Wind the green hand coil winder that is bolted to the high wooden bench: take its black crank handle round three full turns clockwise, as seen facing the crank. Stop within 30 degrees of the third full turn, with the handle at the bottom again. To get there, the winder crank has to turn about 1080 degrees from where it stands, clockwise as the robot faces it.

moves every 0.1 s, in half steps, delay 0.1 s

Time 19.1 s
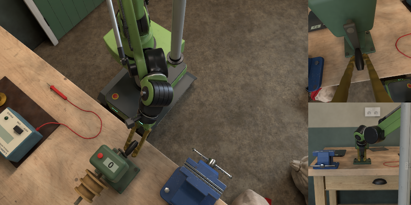C567 R477715294462579452422501563019e480597448

hold
R506492506500500500540
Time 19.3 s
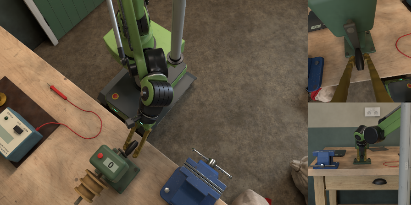C567 R477715294462579452422501563029e480597448

R516480518501500502540
R529464533501500502540
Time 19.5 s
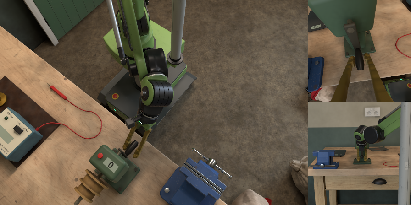C567 R477715295462579452422501563033e479597448

R541450548500500500540
R549440560500500500540
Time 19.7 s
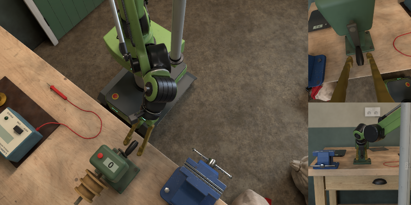C567 R480711298461579452422500563050e479597453

R554434564500500500537
R551438561
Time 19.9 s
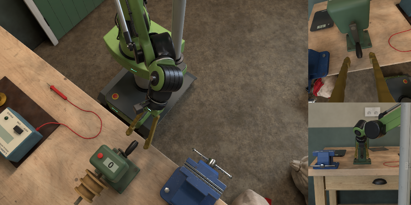C567 R485705304461579452422500563068e476597461

R544448551
R531464536
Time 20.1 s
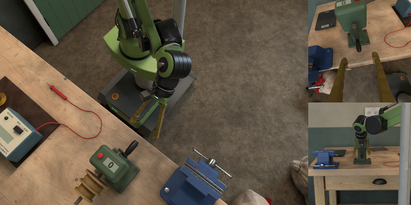C567 R491698311461579452422500563086e473598468

R516484518
hold
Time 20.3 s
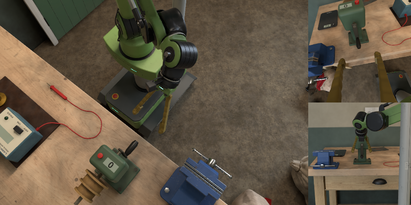C567 R494694315462579452422500563096e470598472

hold
R501498502
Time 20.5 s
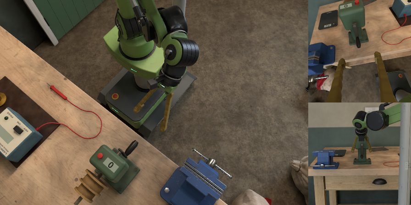C567 R495693315462579452422500563096e470598473

hold
hold
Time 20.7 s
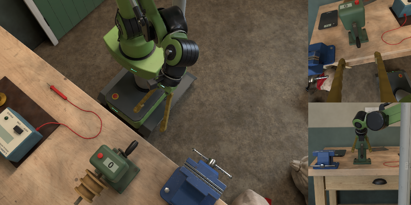C567 R495693315462579452422500563096e470598473

hold
hold
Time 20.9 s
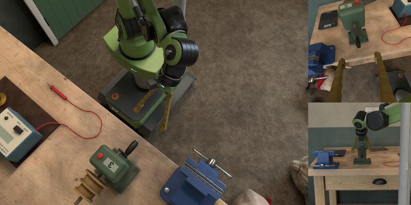C567 R495693315462579452422500563096e470598473

hold
hold
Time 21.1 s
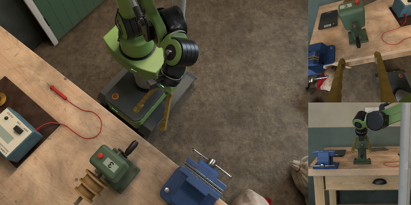C567 R495693315462579452422500563096e470598473

hold
hold
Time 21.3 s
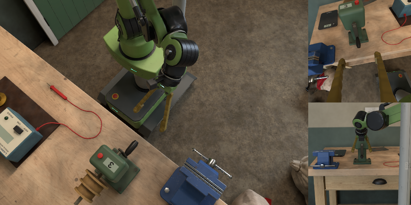C567 R495693315462579452422500563096e470598473

done
